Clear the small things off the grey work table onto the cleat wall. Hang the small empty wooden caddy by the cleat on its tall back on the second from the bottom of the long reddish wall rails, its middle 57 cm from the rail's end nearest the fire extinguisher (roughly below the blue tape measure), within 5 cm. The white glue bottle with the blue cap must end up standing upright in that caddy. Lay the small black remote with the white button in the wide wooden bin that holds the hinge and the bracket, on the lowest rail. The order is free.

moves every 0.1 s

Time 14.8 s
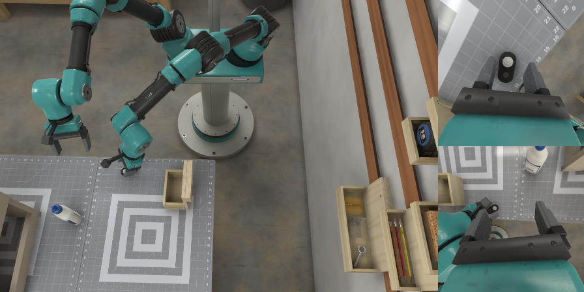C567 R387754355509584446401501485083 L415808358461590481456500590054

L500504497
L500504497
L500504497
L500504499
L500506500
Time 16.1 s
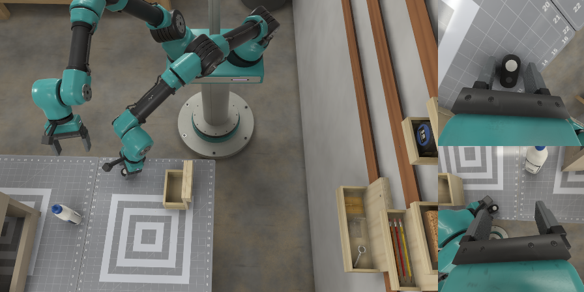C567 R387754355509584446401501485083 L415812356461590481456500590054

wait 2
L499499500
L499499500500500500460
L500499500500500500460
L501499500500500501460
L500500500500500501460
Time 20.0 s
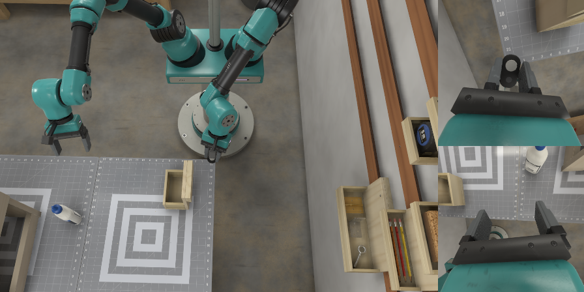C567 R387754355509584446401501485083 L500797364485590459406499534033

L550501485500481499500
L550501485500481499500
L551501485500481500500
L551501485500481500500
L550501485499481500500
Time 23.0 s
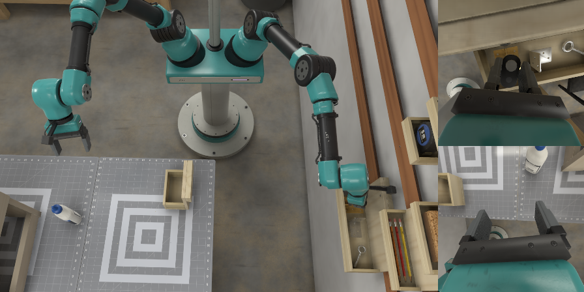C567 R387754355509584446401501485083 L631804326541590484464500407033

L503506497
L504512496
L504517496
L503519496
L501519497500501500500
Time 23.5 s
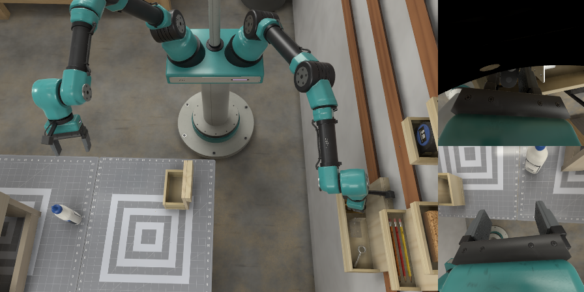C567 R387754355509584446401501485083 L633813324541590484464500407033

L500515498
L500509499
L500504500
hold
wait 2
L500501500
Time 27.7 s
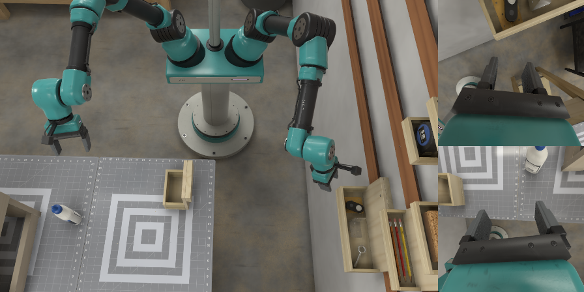C567 R387754355509584446401501485083 L598792340538589474445499416047

L448497515499513499500
L448497516499513500500
L447497516499513500500
L447497515499513500500
L447497515499513500500
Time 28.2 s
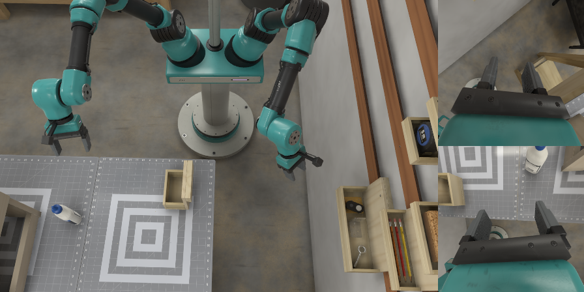C567 R387754355509584446401501485083 L568791348531588463426498433047

L447497515499513500500
L447497516499513500500
L447497516499513499500
L447496515499513499500
L447497515500513500500
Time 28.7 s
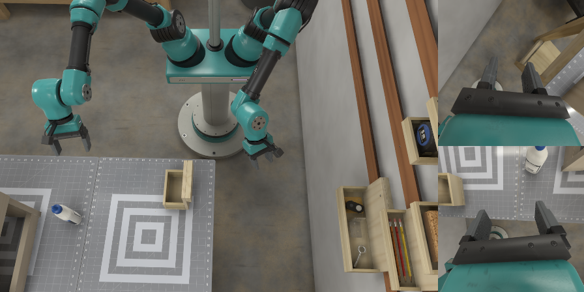C567 R387754355509584446401501485083 L539789357523586455412498453047

L448497515499513500500
L447497516499514499500
L447497516499514499500
L446497516499513500500
L446496516499513500500
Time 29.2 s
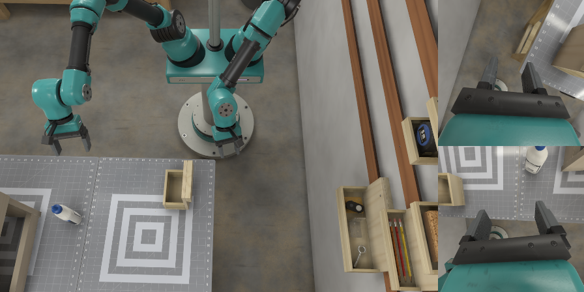C567 R387754355509584446401501485083 L509787366511585449403499477047

L447497516499513500500
L448498513499512500500
L449498509499511499500
L448500502500509499500
L450501494500506500500
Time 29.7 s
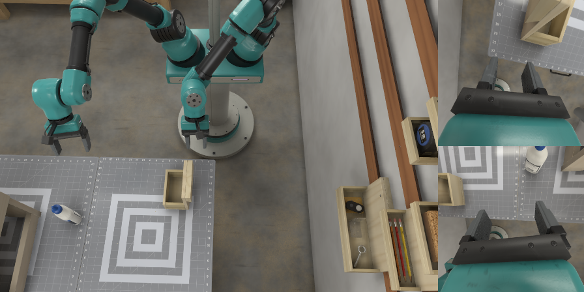C567 R387754355509584446401501485083 L480786371501584446400500498047

L452503486499504500500
L453505480
L458506479
L466505482
L475503487
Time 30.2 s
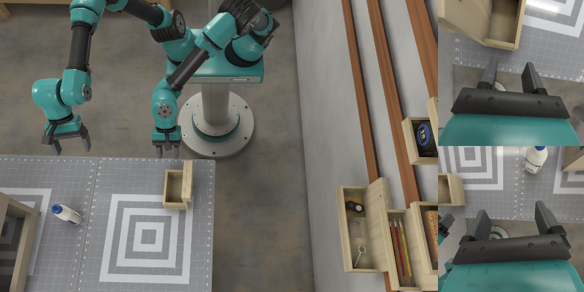C567 R387754355509584446401501485083 L457788361500584446400500501047

L484502491500500501500
L492501495
hold
hold
L500502496
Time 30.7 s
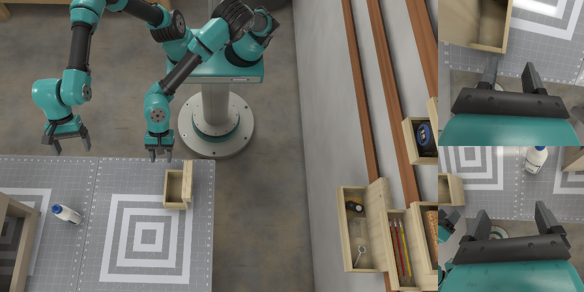C567 R387754355509584446401501485083 L452789359499584446400500501047

L501503490
L501505481500501500500
L502505474
L502509467
L502512465
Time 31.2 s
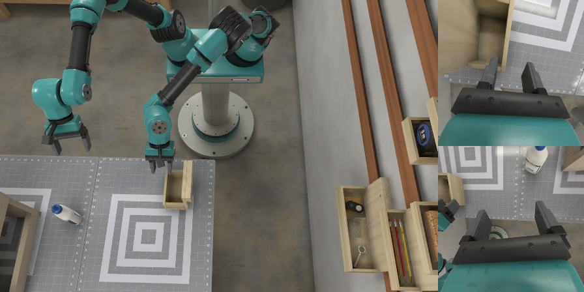C567 R387754355509584446401501485083 L453792347498584446400499502047

L503516468500501499500
L503516475
L503517481
L502517487
L501515492
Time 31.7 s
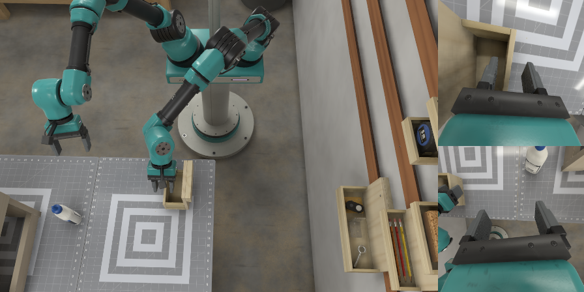C567 R387754355509584446401501485083 L454800335499584446400500503047

L500513495
L500508497
L500504499
hold
hold
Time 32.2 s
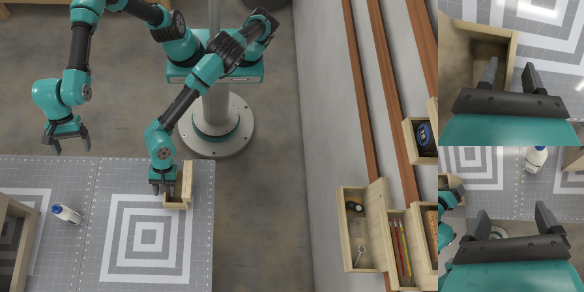C567 R387754355509584446401501485083 L454805333499584446400500503047

L500500500500500500460
L500500500500500500460
L500500500500500500460
L500500500500500500467
hold
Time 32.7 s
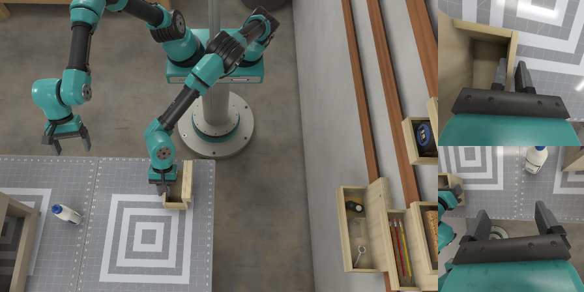C567 R387754355509584446401501485083 L454805333499584446400500503015

hold
hold
L500500500
L500499500
L501495500
L502490500
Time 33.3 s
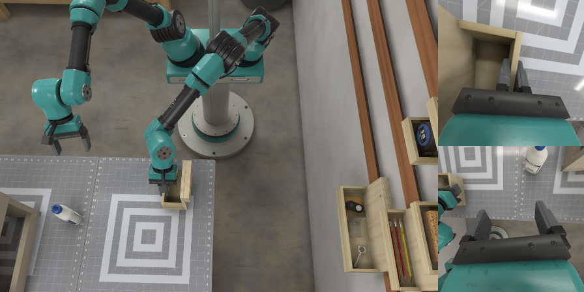C567 R387754355509584446401501485083 L455804333498584446400500503009

L503482500
L504478500
L504479500
L503485500
L501492501
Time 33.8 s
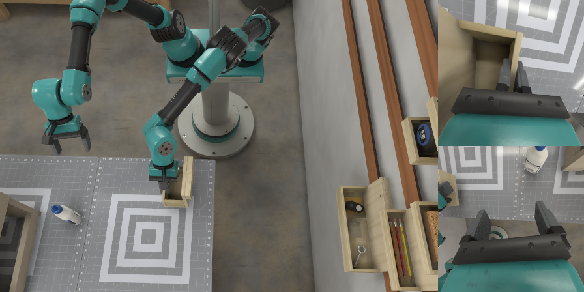C567 R387754355509584446401501485083 L456795333498584446400500503009

hold
hold
hold
L506497500
L513495500
L523492501
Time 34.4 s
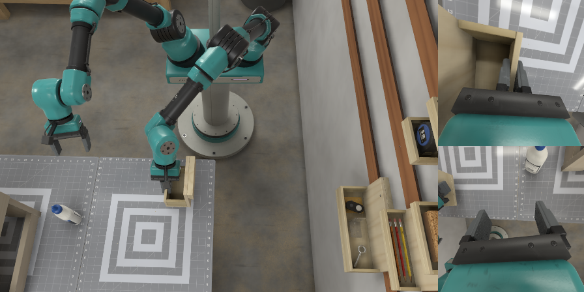C567 R387754355509584446401501485083 L459794333498584446400499503009

L531489502500500498500
L541486502
L548485503
L552483504
L553483504
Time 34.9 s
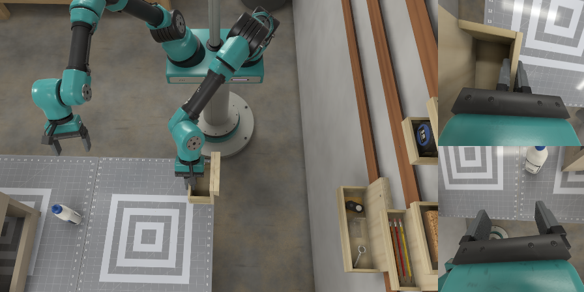C567 R387754355509584446401501485083 L482787334499584445400500503009

L553483503
L553483503
L553483504
L553484504
L552484503
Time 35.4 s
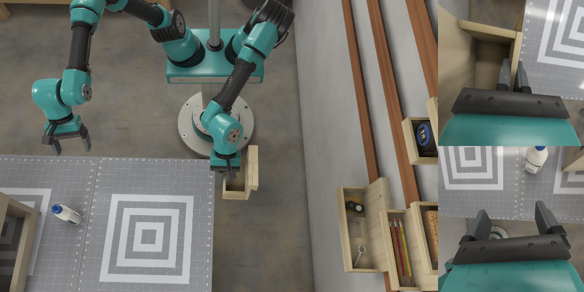C567 R387754355509584446401501485083 L511779336499584446400500503009

L553483503
L552483503
L553483503500499499500
L553482503
L552482504
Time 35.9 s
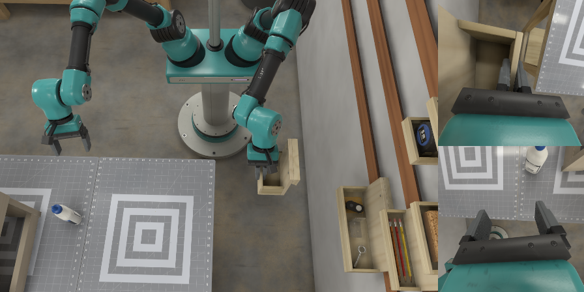C567 R387754355509584446401501485083 L537771338499584445400500503009

L551484504
L554483503
R499502497500502500500 L553483503
R497504494501504500479 L553483503
R494507488501507500500 L552483503
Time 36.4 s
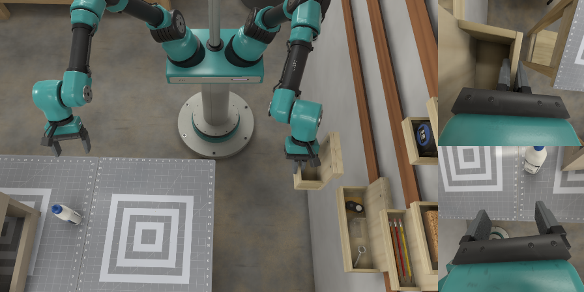C567 R387755354507584446401501488082 L569761340499584445400500503009

R492510483501511500500 L553483503
R490514478502514500500 L551484503
R488517475502516500500 L552485503
R487518473501517501500 L552487502
R488519472501517501500 L552490501
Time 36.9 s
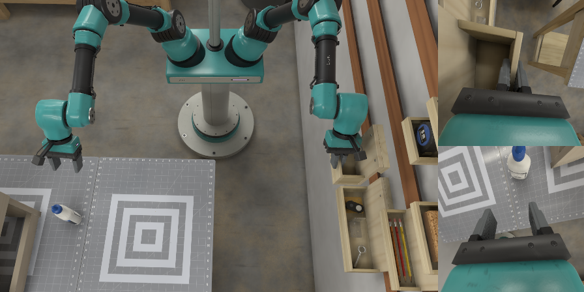C567 R381763341493586449401501515062 L598753341499584446400500503009

R489522473501516500500 L549494500
R489524476501513500500 L544496500
R491524480501510501500 L536497500
R493521485500506501500 L526499500
R495517491500503500500 L516499500
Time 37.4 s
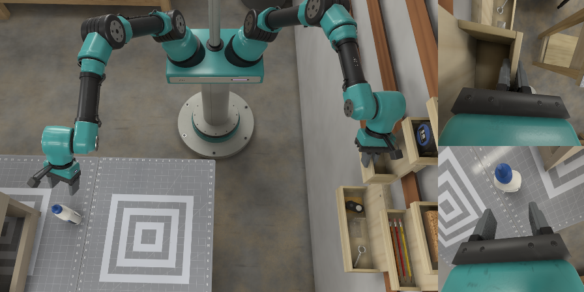C567 R376775329482587453407500536062 L619752342499584446400500502009

R497512495 L509499500
R499506497
R500502499
hold
hold
hold
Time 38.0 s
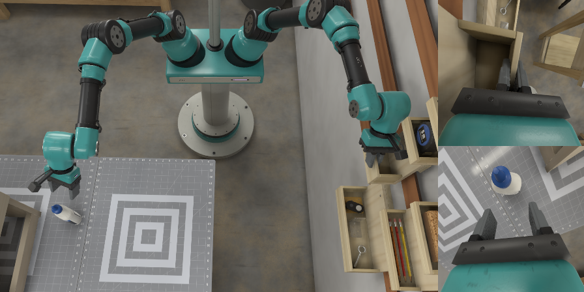C567 R375778328482587454407500537062 L622752341499584446400500502009

L503499501
L505499501
L506499500
L506499500
L506499500
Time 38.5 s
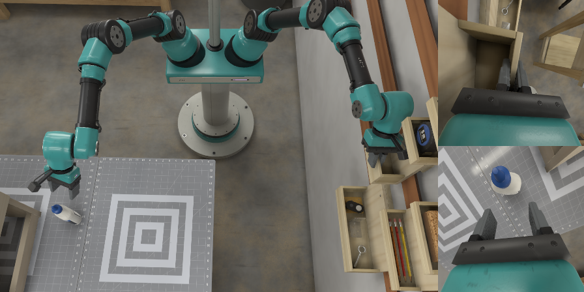C567 R375778328482587454407500537062 L623752341499584446400500502009

L500499500
L499499500
R500500500
hold
L500498501
R500500500
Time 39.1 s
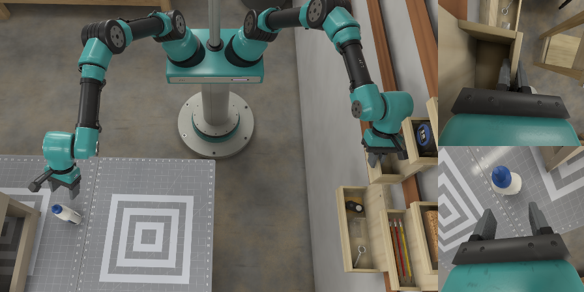C567 R375778328482587454407500537062 L623752341499584446400500502009

L500499501
L500503500
L500506500
L500508500
L500508500
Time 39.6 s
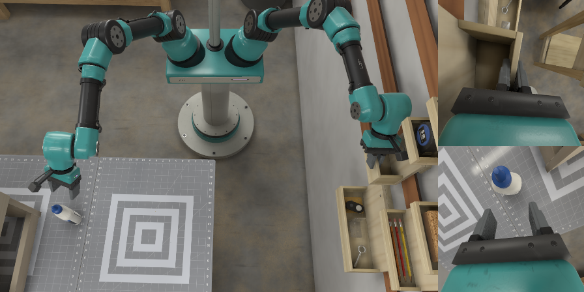C567 R375778328482587454407500537062 L623754341499584446400500502009

L500507501
L500506501
hold
hold
hold
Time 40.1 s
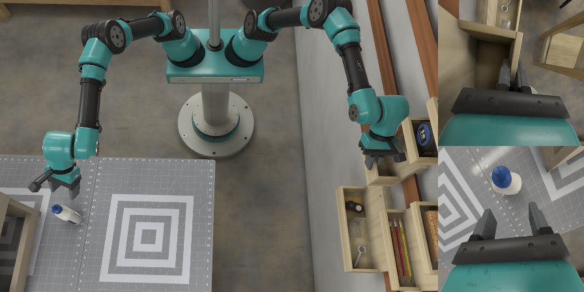C567 R375778328482587454407500537062 L623757342499584446400500502009

L500500500
L500503500
L500505500
L500504500
L500504500
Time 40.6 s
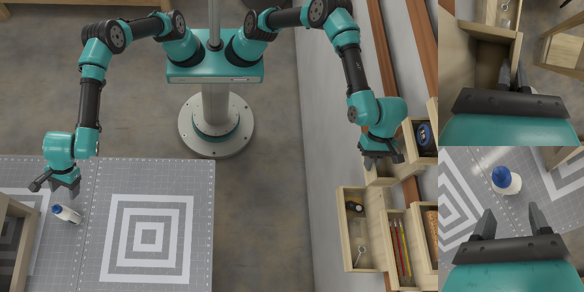C567 R375778328482587454407500537062 L623760342499584446400500502009

L501504500
L500499500
hold
hold
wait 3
L500500500500500500527
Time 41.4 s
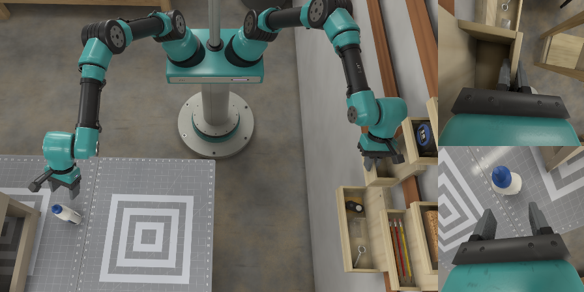C567 R375778328482587454407500537062 L623760341499584445400500502009

hold
hold
hold
hold
hold
L500499500
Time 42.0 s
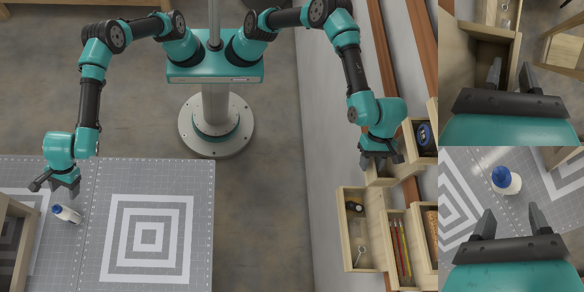C567 R375778328482587454407500537062 L623760341499584445400500502036

L500495502
L500489505
L500480509
L500472513
L498473523
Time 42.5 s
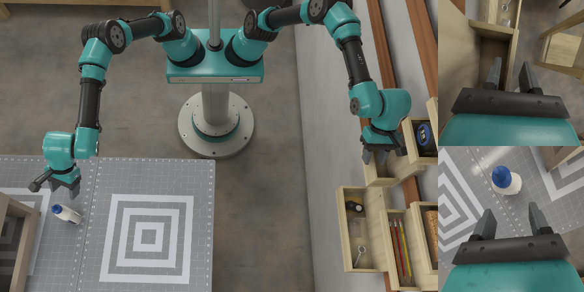C567 R375778328482587454407500537062 L623751345499584445400501502036

L494482531
L491488534
L489495530
L491497520
hold
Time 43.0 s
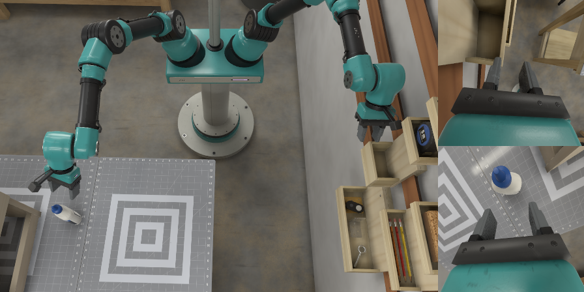C567 R375778328482587454407500537062 L619745360499584445400501502036

hold
hold
R499500496
R498501491
R497502486
